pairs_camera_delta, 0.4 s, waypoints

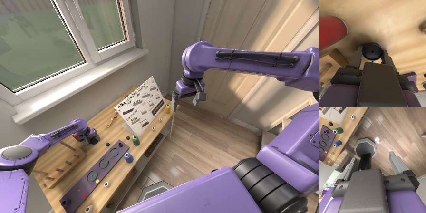R 113 -8 475, 0 66 76, 95 -24 20, 94. L -491 252 797, 0 65 76, 94 -26 23, 57. Base. Camera 782, 0 -65 -76

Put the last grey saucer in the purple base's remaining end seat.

R: position x=+0 y=+0 z=+0 | L: position x=+3 y=-11 z=-16 grip=-3 | base forward=+0 left=+0 turn_left=+0.0
